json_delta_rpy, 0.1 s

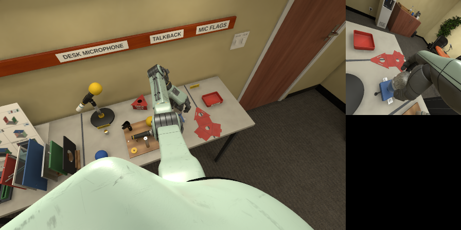R 513 453 152, 0 -1 -100, 37 -93 1, 69, tips 20 12 149, 30 100 150, 8 100 150, -13 48 80. Base. Head 46 55. Camera 80 52 915, 39 41 -82, 72 -69 0

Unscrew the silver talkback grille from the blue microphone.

{"arm": {"position": {"x": 0.2, "y": -0.2, "z": -3.5}, "rotation": {"roll": 0.0, "pitch": -0.1, "yaw": -2.4}, "grip": 0.61}}
